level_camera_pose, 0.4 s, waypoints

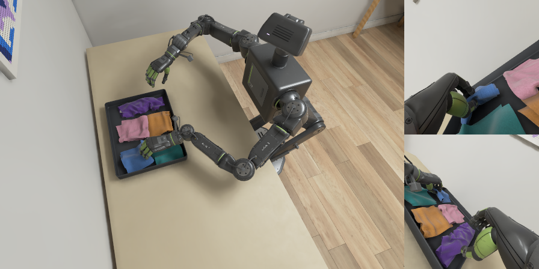R -216 909 859, -29 92 -28, -65 -40 -64, 56, tips 15 12 124, 21 82 126, 4 83 125, -12 83 121, -27 85 109. L -259 1008 523, -62 76 -22, 71 65 26, 1, tips 16 -40 122, 22 -55 125, 4 -56 125, -13 -50 122, -27 -53 110. Base. Camera 1835, 0 85 52, 100 0 0
R446727465471592472435460436056t500500500i500500500m500500500r500500500l500500500 L435752381438576478571565526001t500500500i500500500m500500500r500500500l500500500 B500500500

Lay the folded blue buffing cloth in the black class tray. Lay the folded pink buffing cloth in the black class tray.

R446727465471591472435460436056 L436755381443580480575561527000t501489496i499508497m500504498l500499500
